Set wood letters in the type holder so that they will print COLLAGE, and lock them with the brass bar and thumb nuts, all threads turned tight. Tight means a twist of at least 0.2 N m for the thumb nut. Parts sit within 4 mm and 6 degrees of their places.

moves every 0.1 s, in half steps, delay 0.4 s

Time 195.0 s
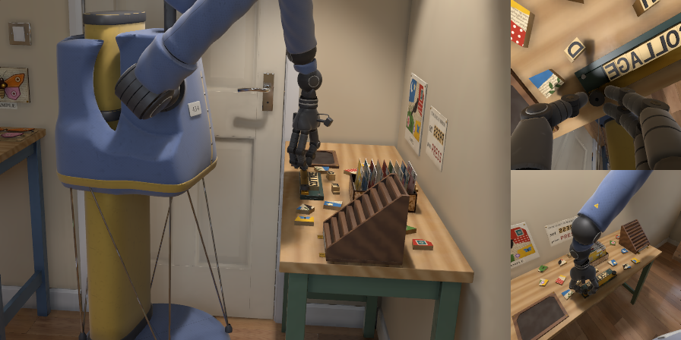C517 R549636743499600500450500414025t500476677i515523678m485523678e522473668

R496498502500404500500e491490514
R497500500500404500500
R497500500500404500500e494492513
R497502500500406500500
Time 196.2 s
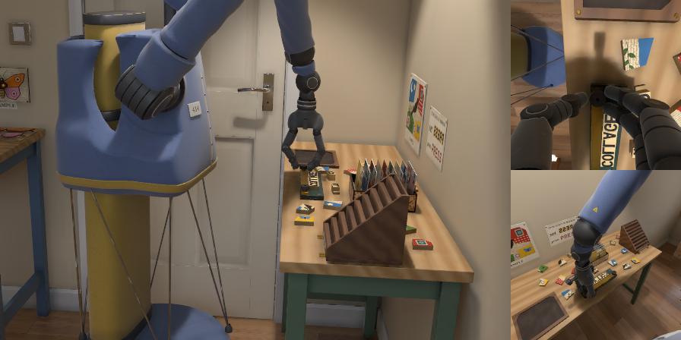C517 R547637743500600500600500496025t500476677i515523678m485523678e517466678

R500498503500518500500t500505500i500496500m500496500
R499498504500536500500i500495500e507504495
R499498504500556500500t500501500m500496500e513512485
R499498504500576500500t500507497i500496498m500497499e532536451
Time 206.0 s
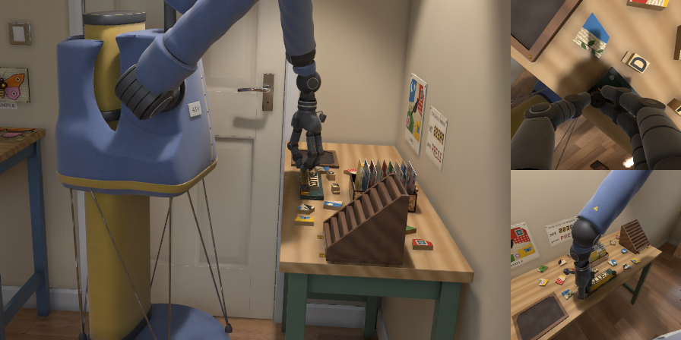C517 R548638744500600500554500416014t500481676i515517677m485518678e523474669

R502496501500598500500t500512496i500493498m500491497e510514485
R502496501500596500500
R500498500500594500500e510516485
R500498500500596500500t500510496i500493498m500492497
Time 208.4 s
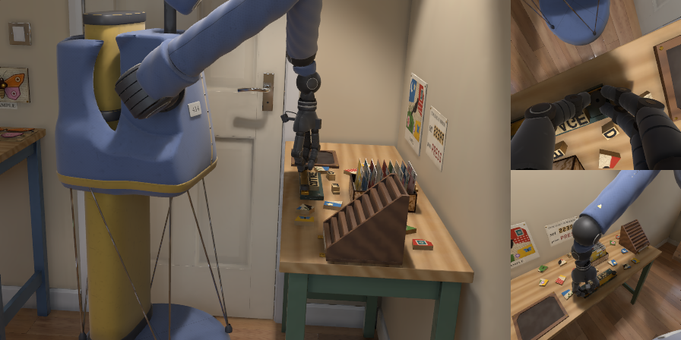C517 R548638743500600500558500582015t500481677i515517678m485518678e534491652

Rt500504498
Rt500505498m500497499
R500496503t500507498i500497499m500495498
R500496503498496499500t500504499i500498499m500497499
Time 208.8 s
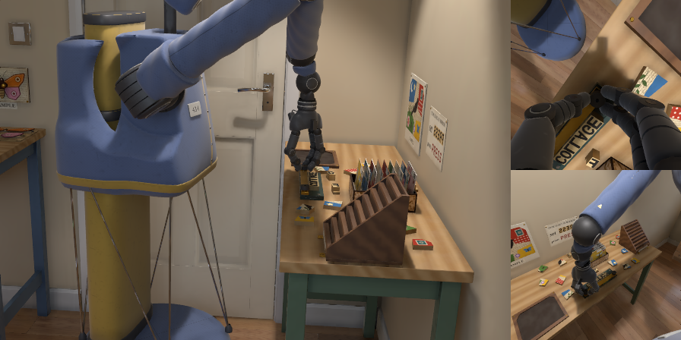C517 R548638743500600500587500550015t500480677i515517678m485518678e535494650

R499496502498490499500t500501500i500499500m500499500
R499496502500476500500t500499500i500502500m500502500
R499494502500456500500t500497500i500503500m500503500e494492501
R500492500500436500500t500496500i500504500m500504500
R500492503500418500500e491486505
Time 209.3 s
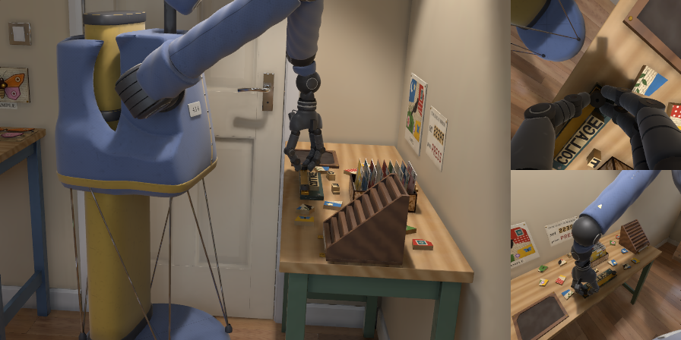C517 R548638743500600500587500550015t500480677i515518678m485518678e535494651

R500494503500408500500m500503500e489486507
R500494503500404500500
R502494501500404500500m500501500e491486505
R502494501500404500500
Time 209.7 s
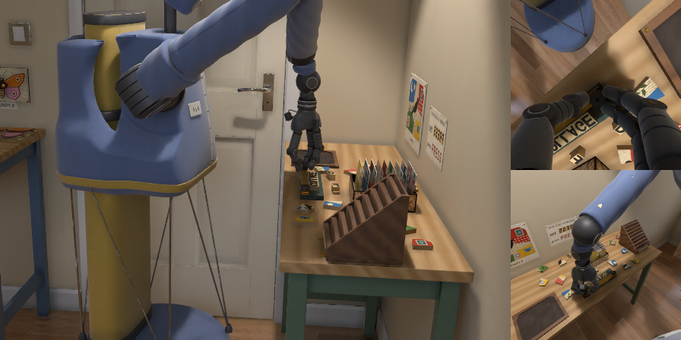C517 R548637743500600500567500574021t500477677i515521678m485520678e534492651

R500496503500404500500i500501500e492488509
R500498503498402499500
R500498503498404499500e494488511
R500498503500404500500e494488511
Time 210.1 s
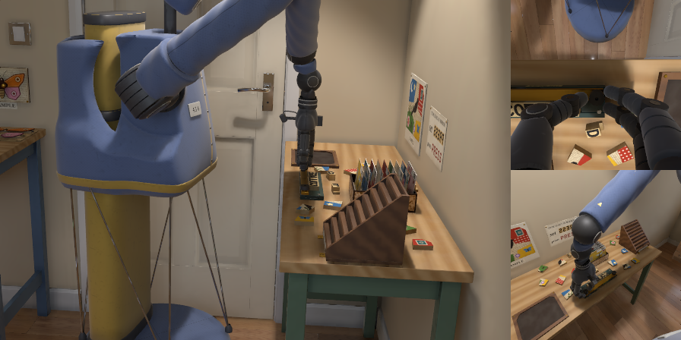C517 R548636743500600500503500600025t500475677i515522678m485523678e532488653

R500498503500404500500
R499498504500406500500e494490511
R499498504500404500500
R499498504500404500500e493488512
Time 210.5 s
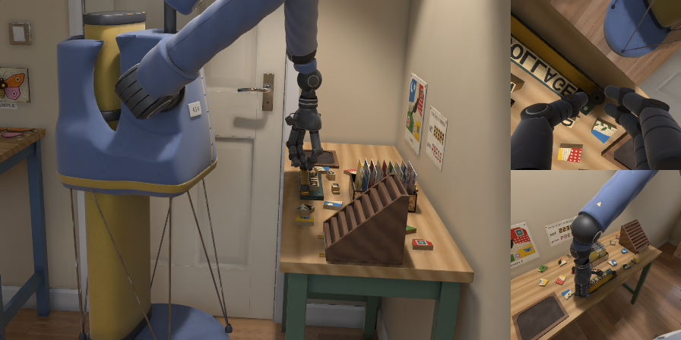C517 R549636743500600500436500577025t500475677i515523678m485523678e530485656

R499498504500404500500
R498498506500402500500e493488512
R499498504500404500500
R499498504500404500500e493486512
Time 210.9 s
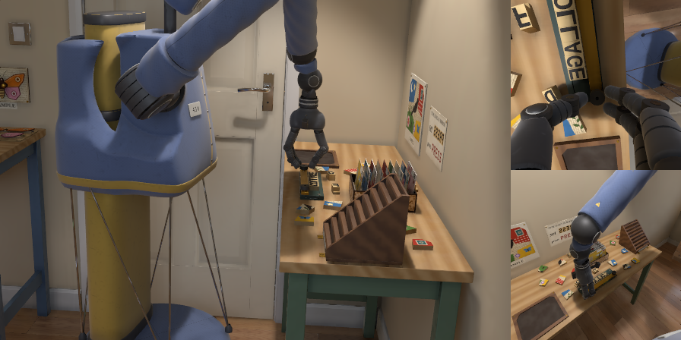C517 R549636743500600500401500516026t500475677i515523678m485523678e528482658

R497498503500404500500
R497498503500406500500e493488512
R497498503500404500500
R497498503501404498500e491488511
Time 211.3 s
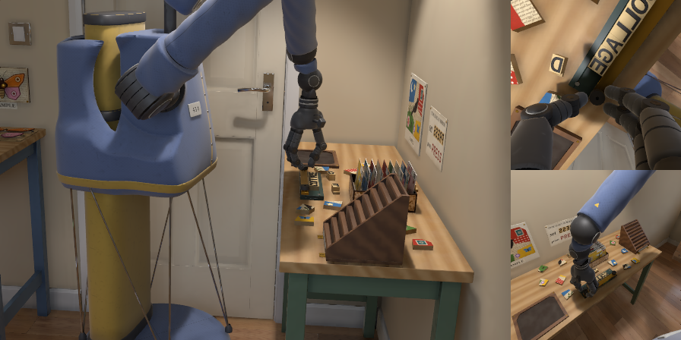C517 R549636744499600500416499447026t500475677i515523678m485523678e527480661

R496498502500404500500
R495498503500404500500e491488511
R496498502500404500500
R497498500500404500500e491488511
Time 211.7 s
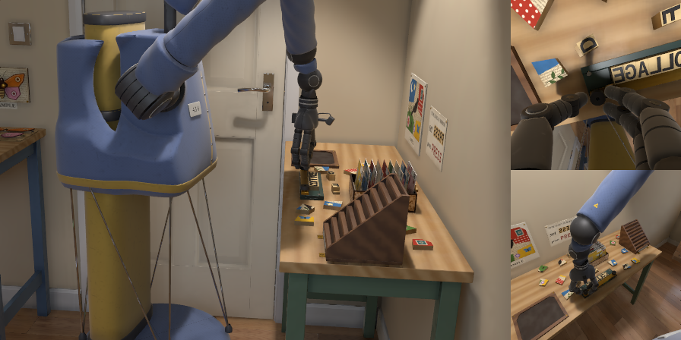C517 R549636744499600500471499404026t500475677i515523678m485523678e525476665

R497500500500404500500
R497502500500404500500e493492512
R497504500500404500500
R497502500500406500500e494492513
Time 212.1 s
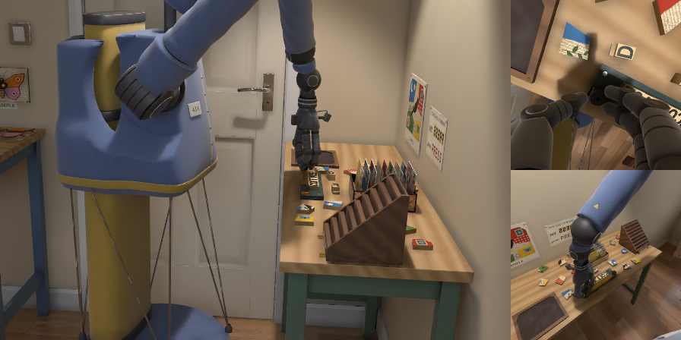C517 R548636744500600500542500409026t500475677i515523678m485523678e523473668

R497502500500422500500
R499502502500442500500
R499502502500468500500
R499500502
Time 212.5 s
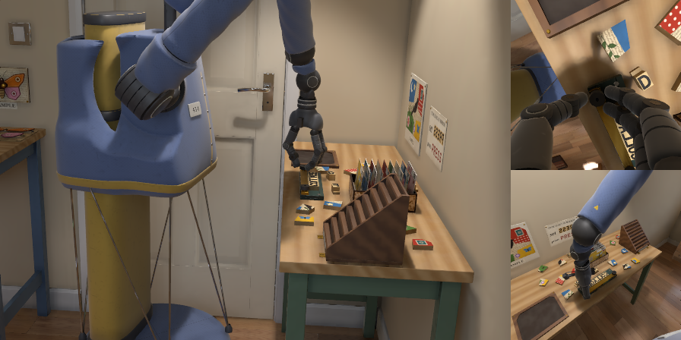C517 R548637743500600500591500460026t500475677i515523678m485523678e521471671

R499498502500498500500
R499498502
hold
Rt500504500i500498500m500497500
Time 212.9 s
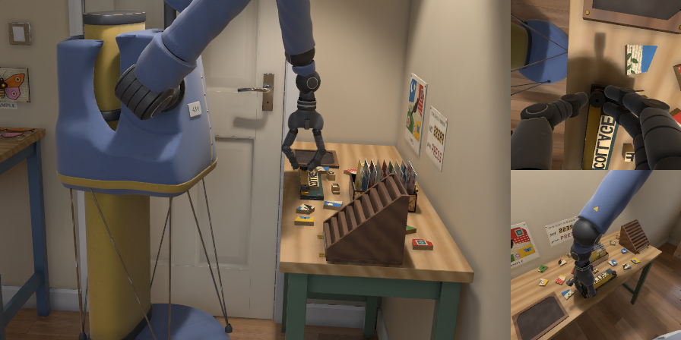C517 R548637743500600500600500503026t500475677i515523678m485523678e520470673

R497498503500506500500t500506500i500495500m500495500
R497498503500514500500m500495500e500500503
R499498502500532500500t500504498i500498499m500498499
R499498504500552500500t500512495i500493497m500491496
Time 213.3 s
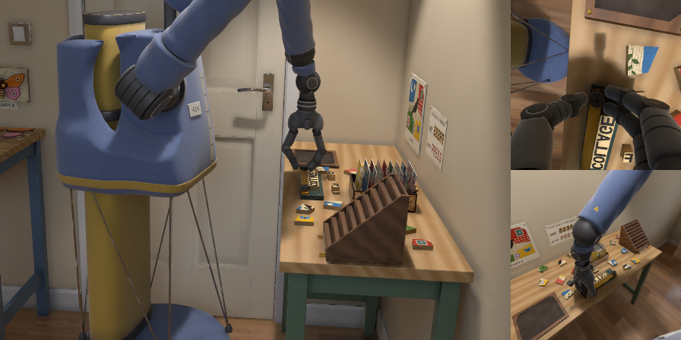C517 R548638743500600500600500504025t500475677i515523678m485523678e520470672

R501498506500572500500t500517492i500489495m500487495
R502496504499588502500t500517493i500488496m500486495e510512490
R502496504500596500500t500517492i500489496
R501496506498596499500t500518492i500489496m500487495e510512488
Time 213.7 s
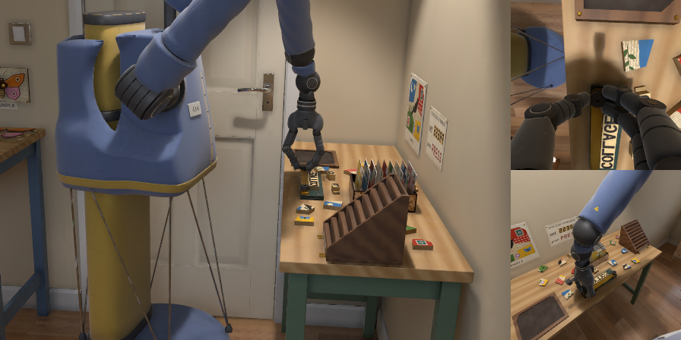C517 R547638743500600500599500487017t500480677i515519678m485520678e520470672

R500496503498596499500t500517493
R500496503500596500500i500490496e510514485
R500496503500598500500t500516493
R500496503500596500500e510514485
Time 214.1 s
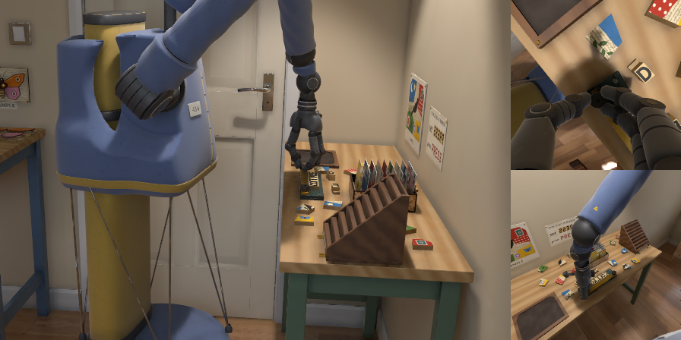C517 R548638744500600500571501429013t500482676i515517677m485518677e522473670

R500496503500596500500i500490497m500488496
R500496503500596500500e510516485
R500496503500596500500
R499496502500596500500t500515494i500490497e510516485
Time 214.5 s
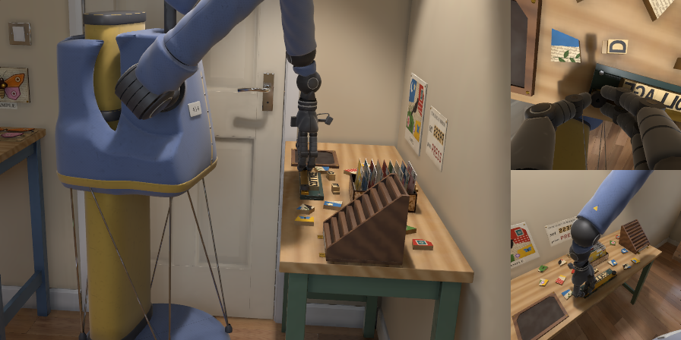C517 R548638744500600500506500400013t500482676i515517677m485518677e525476667

R499496502500596500500t500514495i500491497m500489496
R499496502500596500500e510516485
R499496502500596500500t500513495i500492497m500490497
R499496502500596500500t500511495i500494497m500492497e507516485
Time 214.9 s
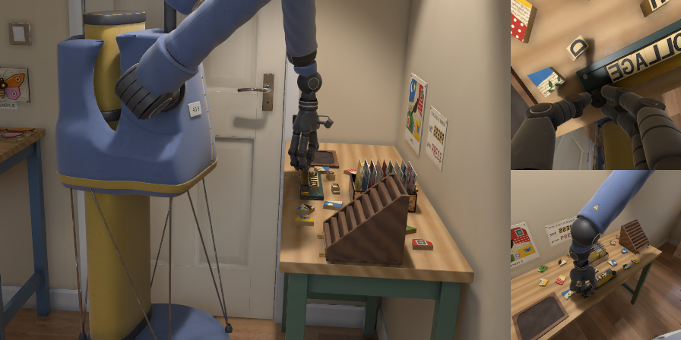C517 R549638744500600500439500421013t500482676i515517677m485518677e527479663

R499496502499596502500t500510496i500495498m500493497
R497496503499596502500t500509496e509516486
R497496503500596500500
R496496502498596499500t500510496e507514485
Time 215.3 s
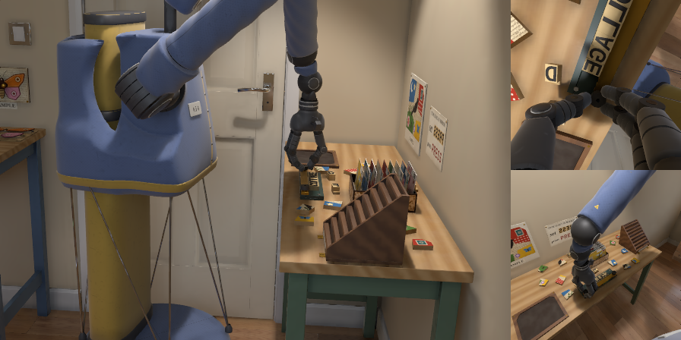C517 R549638743500600500402500481014t500482676i515517677m485518678e529482660

R497496503500596500500t500512495i500494498m500492497
R497496503500598500500t500513495i500493498m500491497e507514485
R497496503500596500500
R496496505498598499500e509514489
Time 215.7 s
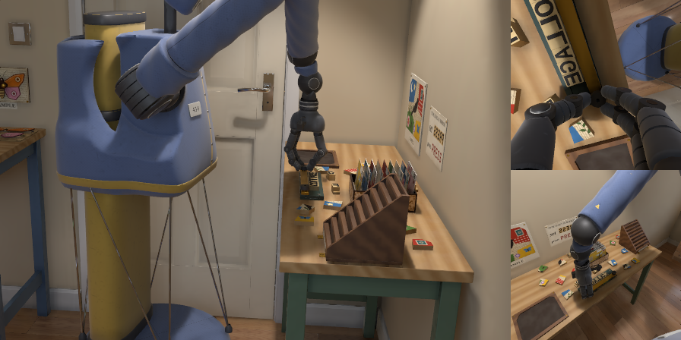C517 R549638743500600500413500550014t500481676i515517677m485518677e530485657

R496496505500596500500e507514488
R497496503500596500500t500512495m500492497
R497496503500596500500t500511496i500495498m500493498e507516485
R498496506500596500500t500510496
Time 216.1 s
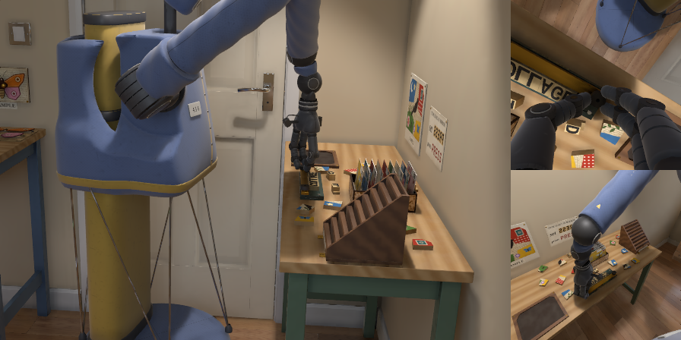C517 R548638742500600500468500595014t500481676i515517677m485518677e532488655

R498496506500596500500e506514489
R499496504500590500500t500509496i500496498m500494497
R499496504498570499500m500494498
R499496504498548499500
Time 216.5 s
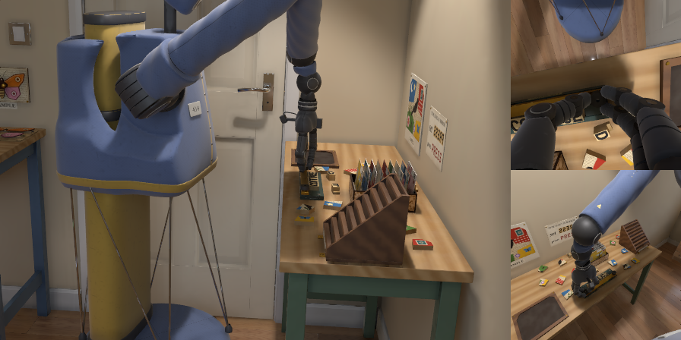C517 R548638742499600500539500592014t500481676i515517677m485518678e533491653

R499496504500524500500t500511496i500495499m500493498e498502496
Rt500514495i500493498m500491497
hold
Rt500513495m500490497
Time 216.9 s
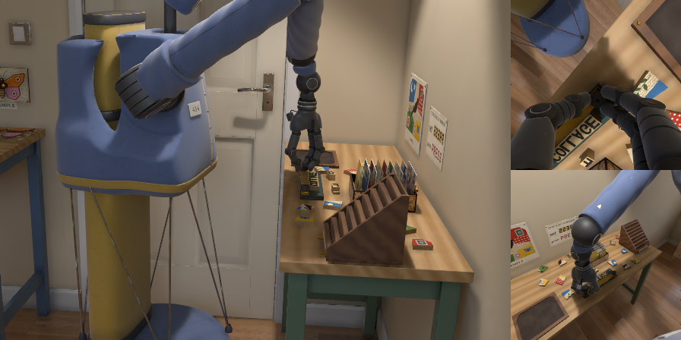C517 R547638743499600499584501555014t500481676i515517677m485518677e535494651

R500496503t500508497i500495498m500494498
R500496503500492500500t500502500i500499500m500499500
R500496503500478500500t500499500i500501500m500501500
R500494500501458498500t500498500i500503500m500503500
R500492500501440498500t500497499i500504500m500504500e491490498
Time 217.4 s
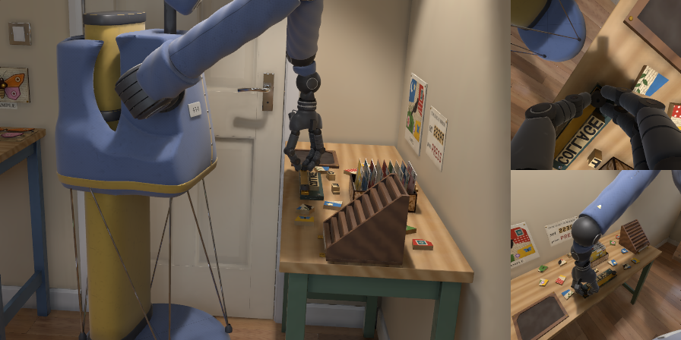C517 R547638743499600500587501549014t500482676i515517677m485518678e535494651

R500492500498420499500e492484506
R500494503498408499500e492484509
R500496503500404500500t500499500
R500494500500404500500t500499500e490488502
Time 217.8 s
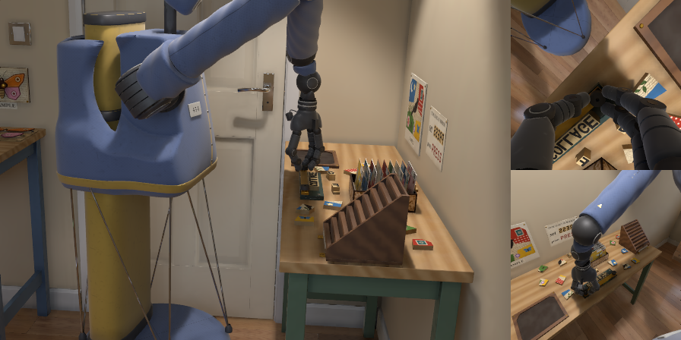C517 R548637743500600500574500567019t500479677i515520678m485520678e534493650

R501494498500404500500t500499500i500501500
R500496503500404500500m500501500e492486509
R502498504500404500500t500499500
R502498504500404500500e494488511
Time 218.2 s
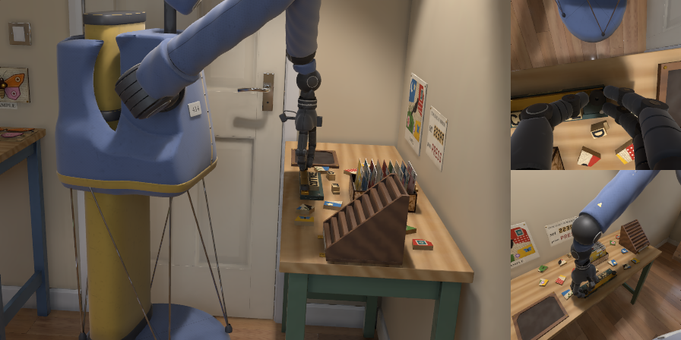C517 R548636743500600500516500599023t500477676i515522678m485522678e533490652

R500498503500404500500
R500496503498404499500e493488512
R499498504500404500500e493488512
R499498504500404500500
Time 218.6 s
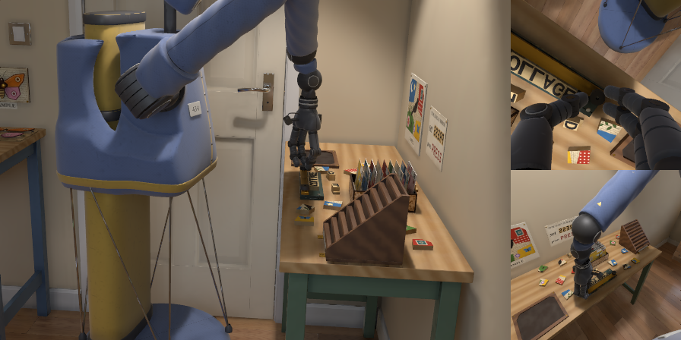C517 R549636743500600500447500585025t500476676i515523678m485523678e531486654

R499498504500404500500e494488511
R499498504500404500500
R499498504500404500500e493488512
R499498504500404500500
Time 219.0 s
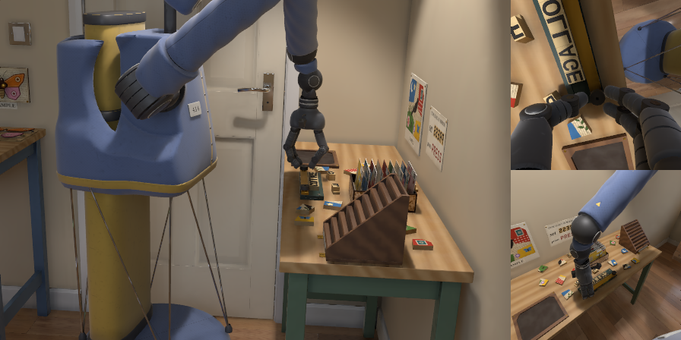C517 R549636743499600500404499528025t500476676i515523678m485523678e529483657

R497498503500404500500e493488512
R496498505501404498500
R496498505501404498500e491488511
R497498503500404500500
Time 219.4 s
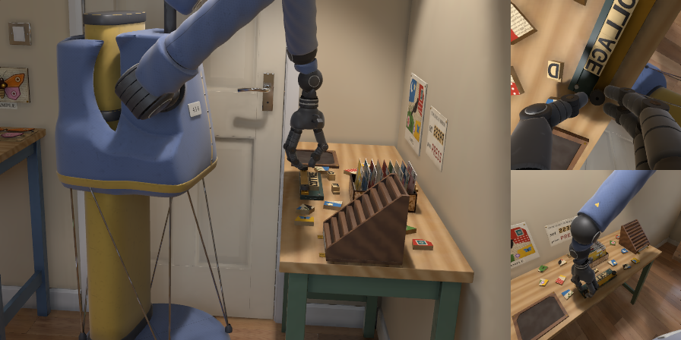C517 R549636743499600500409499458025t500476676i515523678m485523678e527480660

R497498503500404500500e491488514
R496498502500404500500
R496496502500404500500e491488511
R496498502500404500500
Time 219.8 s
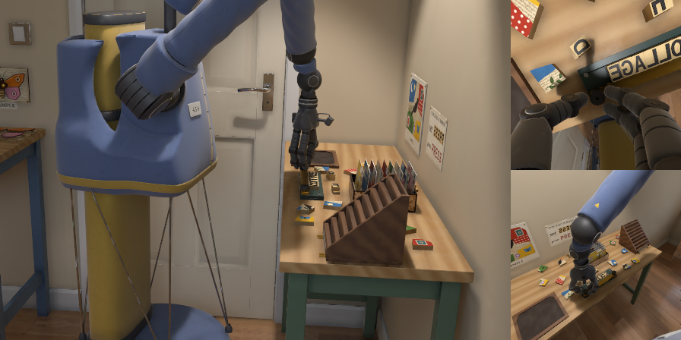C517 R548636744500600500460500409025t500476676i515523678m485523678e525477663

R496498502500404500500e493488512
R497500500500404500500
R497502500500404500500e493490512
R497504500500404500500
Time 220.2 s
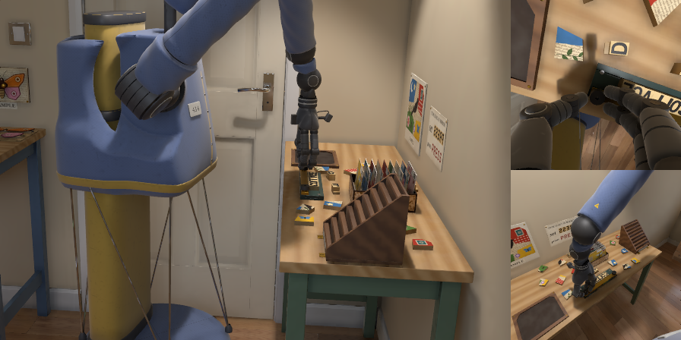C517 R548636744500600500530500405025t500476676i515523678m485523678e523474666

R497502500500404500500e494492513
R497502500500418500500
R499504502500438500500
R500502500500464500500
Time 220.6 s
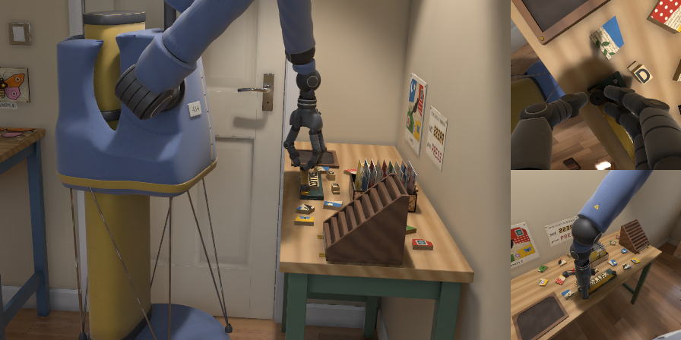C517 R548637743500600500586500448025t500476676i515523678m485523678e521472670

R500500500500486500500
hold
R497498503
Rm500499500
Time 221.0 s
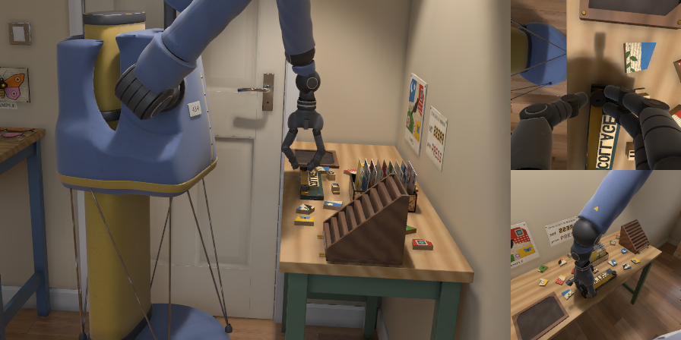C517 R547638743500600500600500500025t500476676i515523678m485523678e520470672

R499498502500504500500t500504500i500496500m500495500
R499498502500510500500
R499498502500528500500t500504500i500496500m500495500
R499498504498548499500t500499500i500496500m500495500
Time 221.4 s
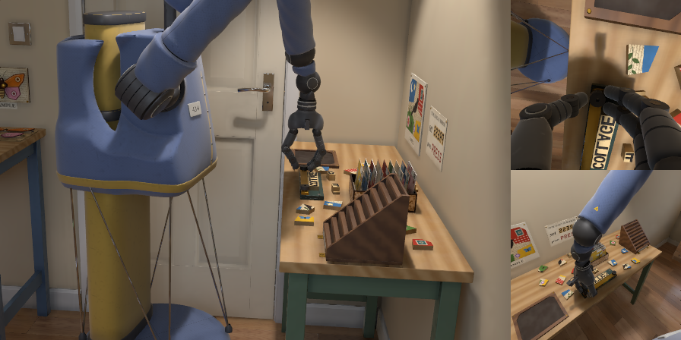C517 R547638743500600500600500503025t500476676i515523678m485523678e521470672

R499498504498560499500t500501500i500499500m500499500
R499498504500564500500t500513495i500492497m500491496
R497498503500564500500t500524489i500484493m500482492
R499498504500566500500t500529485i500478490m500476489
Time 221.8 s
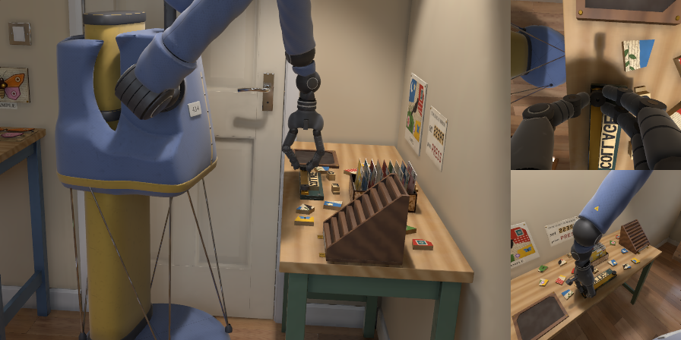C517 R547638743500600500599500488018t500479676i515519678m485519678e521471671

R500498503500566500500
R500496503500564500500i500478491
R500496503500564500500t500528486i500479491
R500496503500566500500
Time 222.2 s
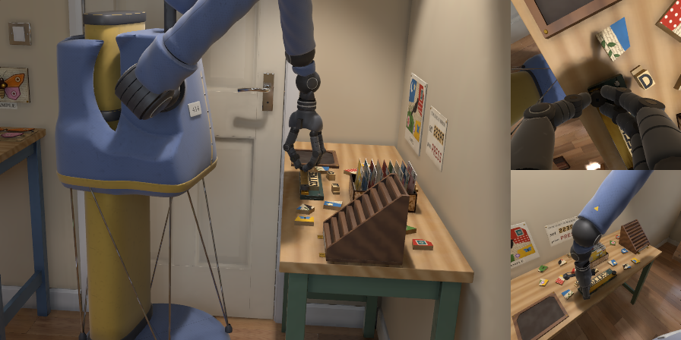C517 R548638743500600500583500444013t500482675i515517677m485517678e523474668

R500496503500566500500
R500496503500564500500
R500496503500564500500
R500496503500566500500
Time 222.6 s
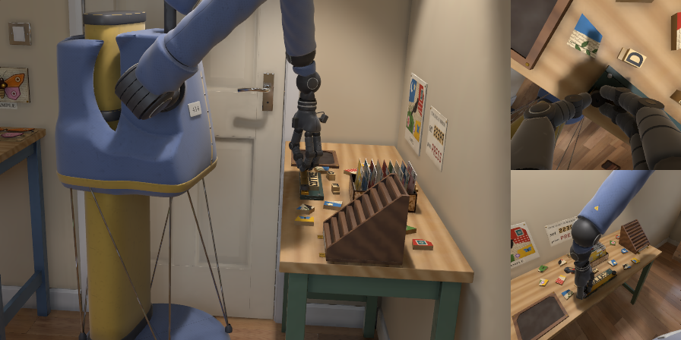C517 R548638744500600500547500412012t500482675i515516677m485516677e525477665

R500496500498564499500
R499496502498564499500
R500496500500564500500
R500496500500566500500
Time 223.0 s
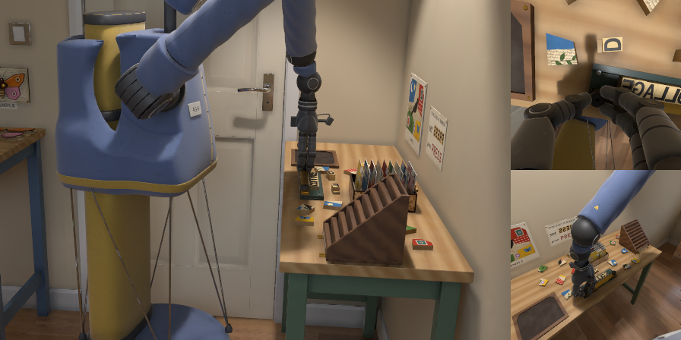C517 R548638744500600500500500400012t500482675i515516677m485516677e528480662

R500496500500566500500
R500496500500564500500
R500496500500564500500
R500496500500564500500
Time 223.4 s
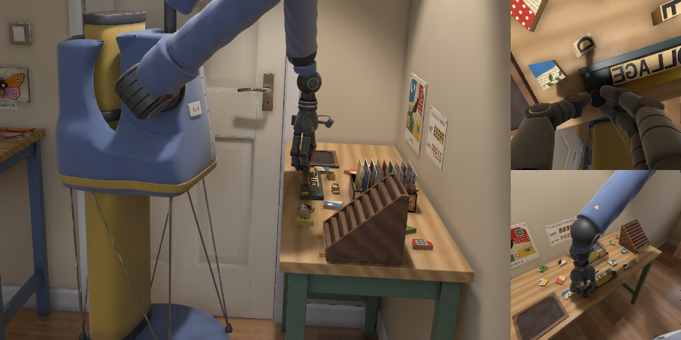C517 R548638744500600500453500411012t500482675i515516677m485516677e530483659

R500496500498566499500
R499496502498566499500
R499496502500564500500
R498496499500564500500
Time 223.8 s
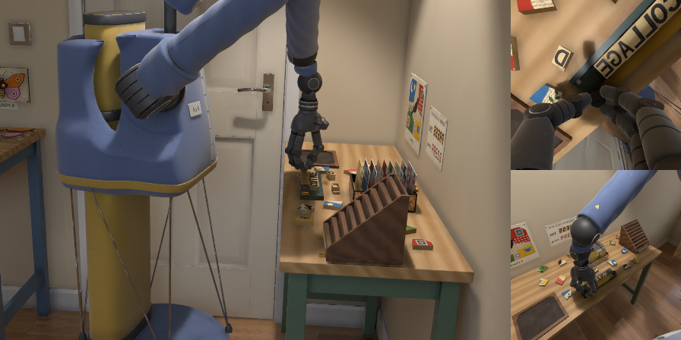C517 R549638743499600500417500444012t500482675i515516677m485516677e531487656

R498496499500566500500
R497496500498564499500
R497496500498564499500
R497496500500566500500
